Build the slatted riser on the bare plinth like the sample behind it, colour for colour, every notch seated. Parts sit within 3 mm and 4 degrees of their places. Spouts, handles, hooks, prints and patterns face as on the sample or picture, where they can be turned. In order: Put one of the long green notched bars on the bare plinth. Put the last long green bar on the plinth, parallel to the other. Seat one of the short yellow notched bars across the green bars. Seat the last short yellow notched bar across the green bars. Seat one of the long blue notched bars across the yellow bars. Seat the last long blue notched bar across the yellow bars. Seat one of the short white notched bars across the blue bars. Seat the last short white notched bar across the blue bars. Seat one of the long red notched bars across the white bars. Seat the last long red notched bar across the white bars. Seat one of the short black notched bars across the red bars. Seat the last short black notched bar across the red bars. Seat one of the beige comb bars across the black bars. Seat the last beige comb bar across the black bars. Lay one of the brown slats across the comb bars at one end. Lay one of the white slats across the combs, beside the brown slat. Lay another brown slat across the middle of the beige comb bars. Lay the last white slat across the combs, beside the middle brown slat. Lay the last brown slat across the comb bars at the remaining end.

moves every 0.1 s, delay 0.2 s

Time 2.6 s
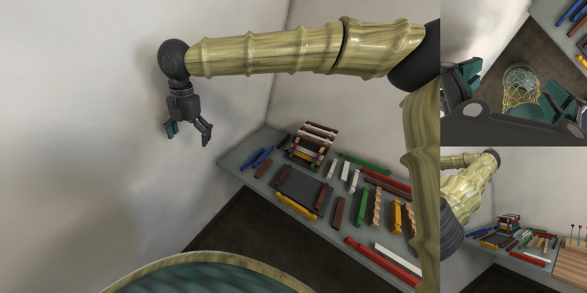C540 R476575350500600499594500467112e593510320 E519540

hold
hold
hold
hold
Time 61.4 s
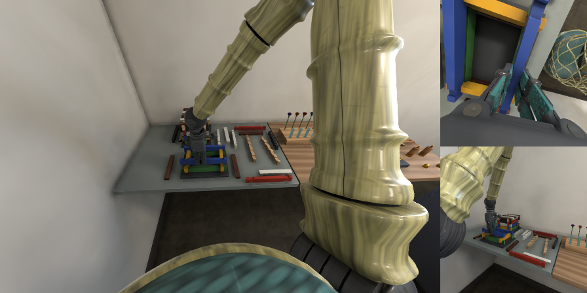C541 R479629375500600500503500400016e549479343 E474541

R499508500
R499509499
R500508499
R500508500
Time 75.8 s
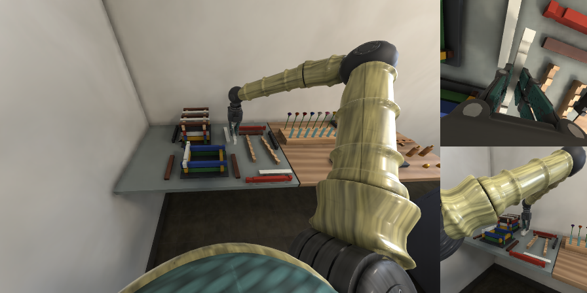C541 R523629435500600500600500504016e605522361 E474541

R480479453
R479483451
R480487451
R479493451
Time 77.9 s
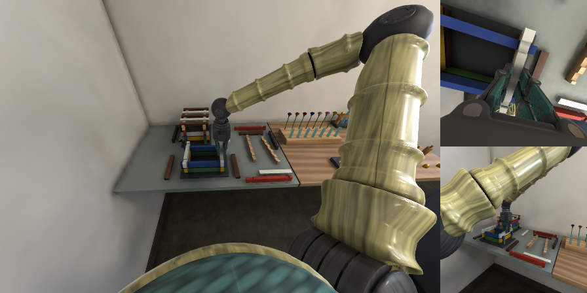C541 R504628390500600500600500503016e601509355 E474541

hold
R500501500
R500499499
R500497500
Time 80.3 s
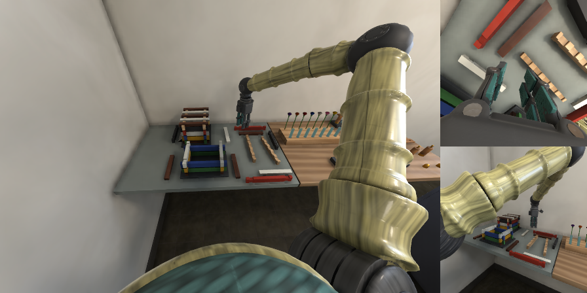C541 R541626452500600499545499411038e601519362 E474541

R520515533501519500500
R519516532501518499500e485516514
R516517527501516499500e485515513
R511516520501513500500e488514511
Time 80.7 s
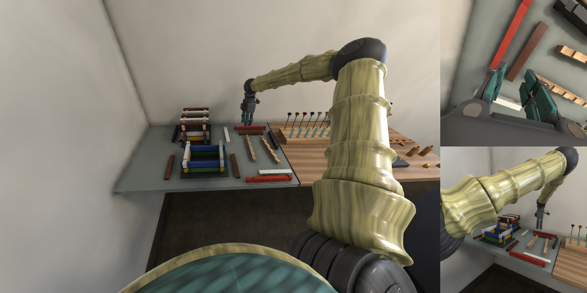C541 R550632466500600499518499402038e595526368 E474541

R507514512501508500500
R503510506501503500500
hold
R500501500
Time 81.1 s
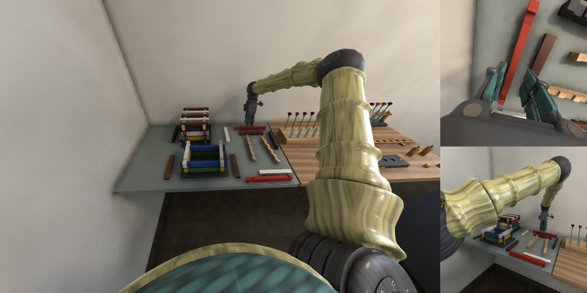C541 R555639474500600499502499400038e592531372 E474541

R500499499
hold
R499501499
R499509500500501500500
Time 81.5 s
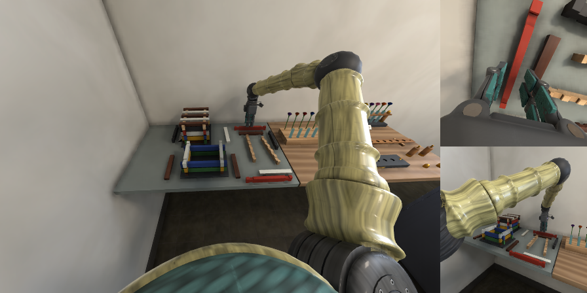C541 R555640475500600500502500400038e592531372 E474541

R500518500
R500521500
R501517500500500500471
R500508500
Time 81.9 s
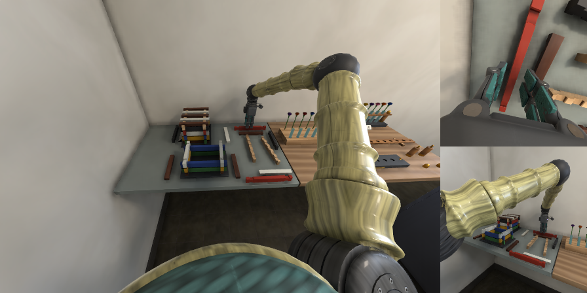C541 R555645475500600500501500400038e591535373 E474541

hold
hold
hold
R499486499
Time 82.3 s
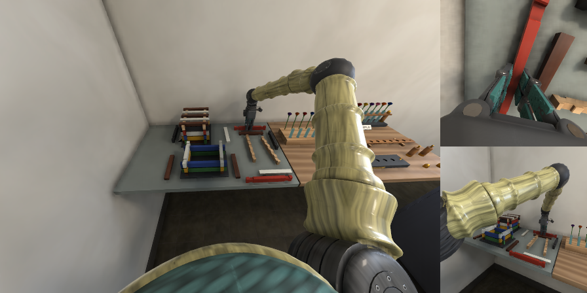C541 R555649475500600500501500400016e591536374 E474541

R499471498
R494456494e502475490
R488449489e501469487
R480450483e500467485
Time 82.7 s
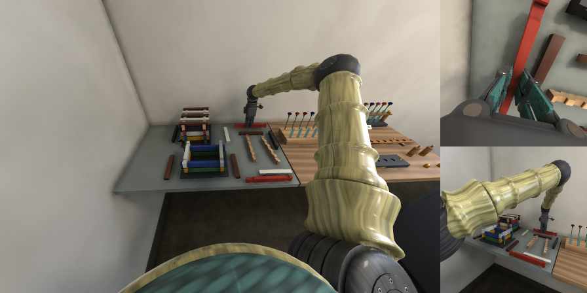C541 R554638474499600500501500400016e592530371 E474541

R475456477
R471461473
R467466469
R464470467500499500500e494471485
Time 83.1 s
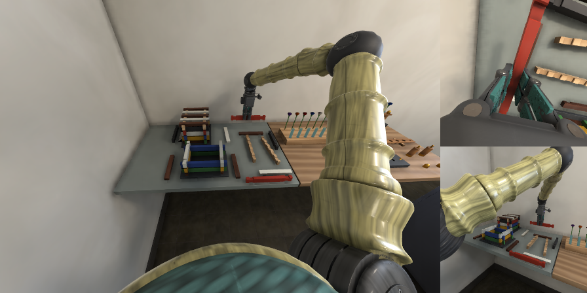C541 R544619465500600500501500400016e593517364 E474541

R462474466
R461478464
R461482464
R460485464e486478489
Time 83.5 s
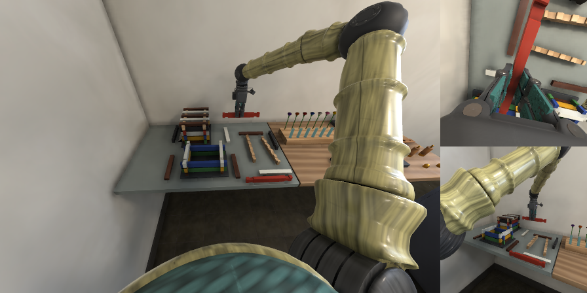C541 R529608451500600501501501400016e591505358 E474541

R459487462e483478489
R458489461499499500500e483480490
R459493462
R460497463
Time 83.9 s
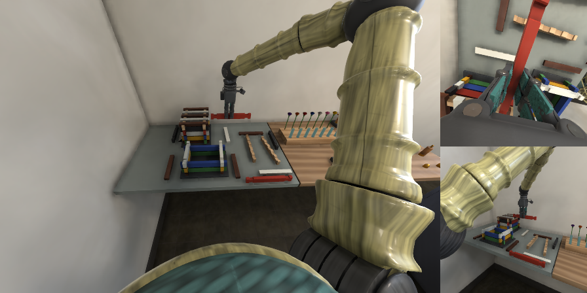C541 R511603435500600501502501400016e584495353 E474541

R459501462e479486494
R460505462e475487495
R460509463e474489497
R462517466e472494501
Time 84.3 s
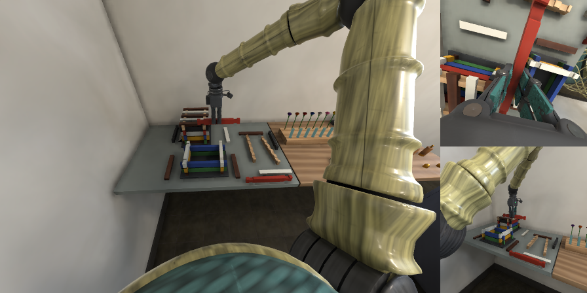C541 R494603419500600500502500400016e575489350 E474541

R466525469e471498504
R475530477
R485530486
R494522494
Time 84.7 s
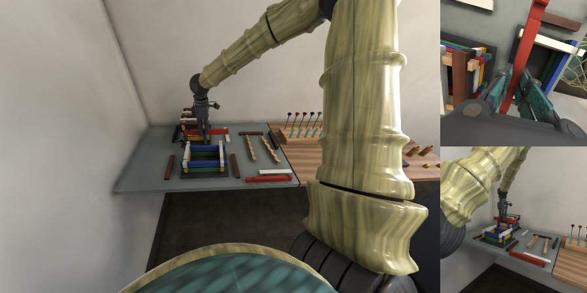C541 R480613406501600500502500400016e563488351 E474541

R498514498500499500500
R499506499
hold
hold
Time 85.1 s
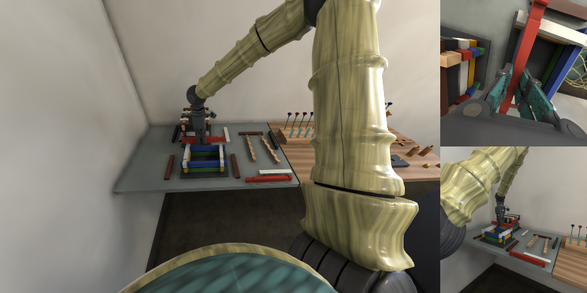C541 R478620405500600500503500400016e559490354 E474541

hold
hold
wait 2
R501500500
hold
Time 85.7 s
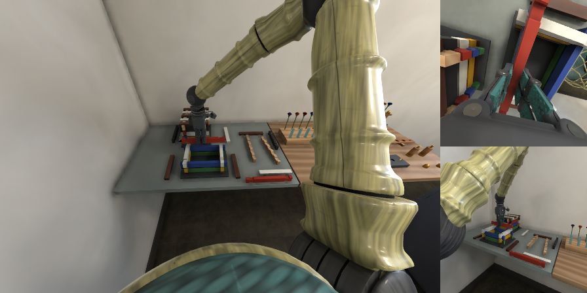C541 R478620405500600500503500400016e560490354 E474541

hold
hold
R500500500500500499500
R501500499500501497500
R501501499500501497500
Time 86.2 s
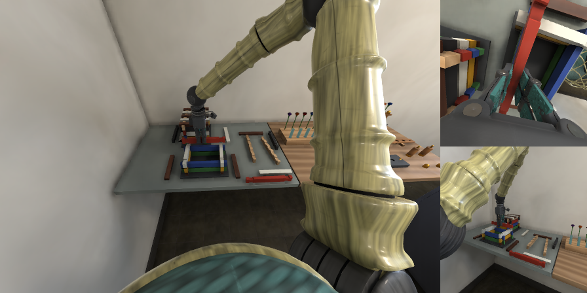C541 R478620405500600500503500400016e559490354 E474541

R500502499500500498500
R500505500
R500508500
R500509500e494501501
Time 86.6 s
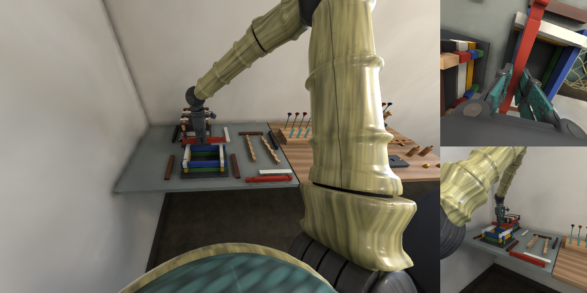C541 R479621405504600500502500400016e557490354 E474541

R500507499e494500500
R500505499e495501501
Re496501501
hold
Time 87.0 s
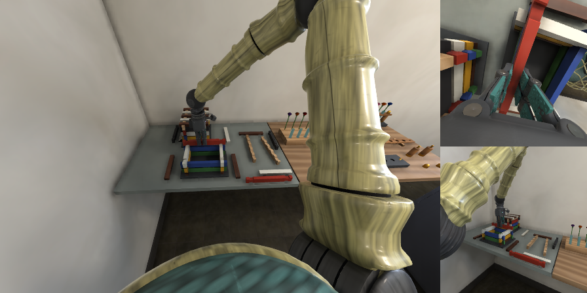C541 R479624405503600500502500400016e556491355 E474541

hold
R500502500
R500503500
hold
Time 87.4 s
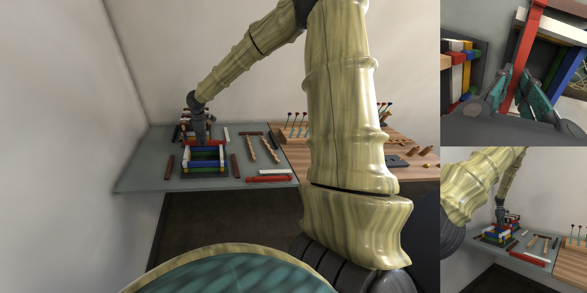C541 R479625405503600500502500400016e556491355 E474541

hold
R500503500500500499512
hold
hold
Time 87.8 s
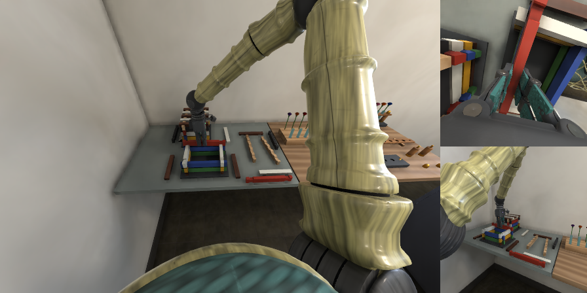C541 R478625405503600500502500400017e555491355 E474541

hold
R501493499
R502484498
R511478494500500500507
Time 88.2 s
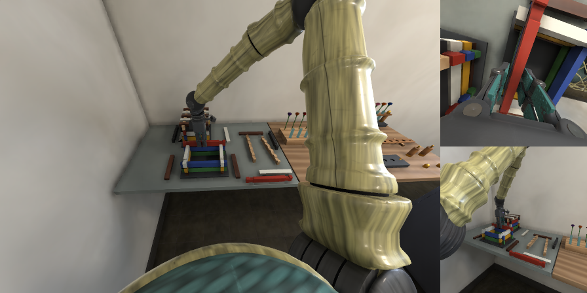C541 R479625405504600500502500400028e555491355 E474541

R525479486
R537485480e536484479
R544493477500500501500e539486479
R545499476e540490480
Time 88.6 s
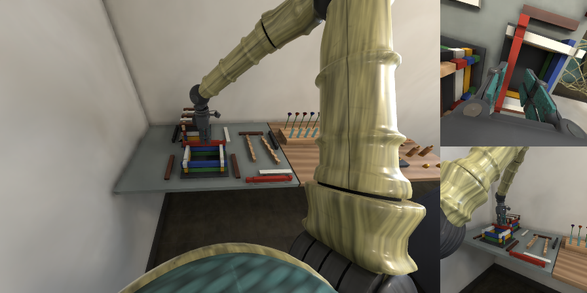C541 R488617399504600500502500400035e566485348 E474541

R546503475e540493480
R546506475e538495480
R546507475500499500500e537496480
R545509475e537498480
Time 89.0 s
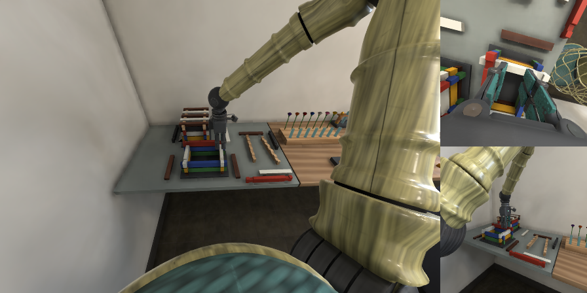C541 R508618389502600500502500400035e584482339 E474541

R545510476e535499480
R545512477499500500500e533500480
R544513476
R544514476500500500500
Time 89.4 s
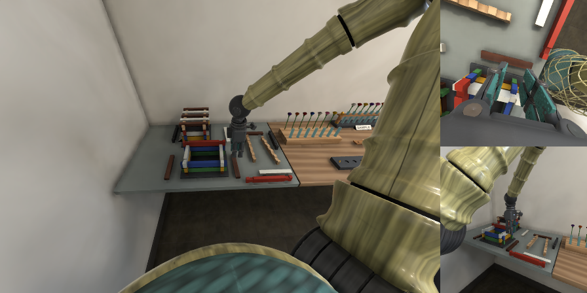C541 R528622378501600500503500400035e600482330 E474541

R544516477
R543518477
R542520478e509495483
R536521480500499500500e485483489
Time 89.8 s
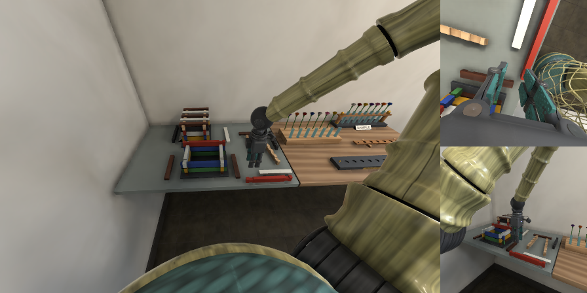C541 R547629368500600500503500400035e613483321 E474541

R528520484e472481498
R518516490e478490505
R510512496e488498507
R505508499e493501506
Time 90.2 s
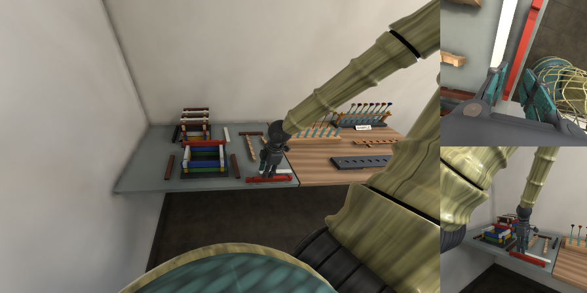C541 R560638361500600501504501400035e608478319 E474541

R501503499e496500504
Re499500501
hold
hold
